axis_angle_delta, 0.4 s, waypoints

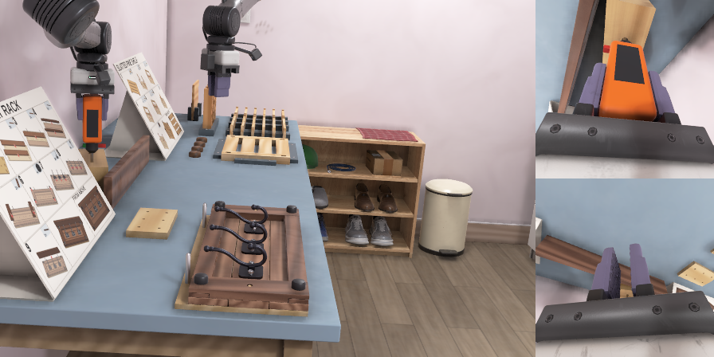R 20 -290 230, 0 0 -100, -64 77 0, 15. L 297 -125 182, 1 1 -100, 96 28 1, 42. Base. Camera -96 1432 462, -1 -97 -25, -100 0 6

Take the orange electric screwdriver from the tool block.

left position: 0.0 0.0 1.3; rotation: 0.29 0.03 0.96 0.1; gripper: 3.2
base: 0.0 0.0 0.0
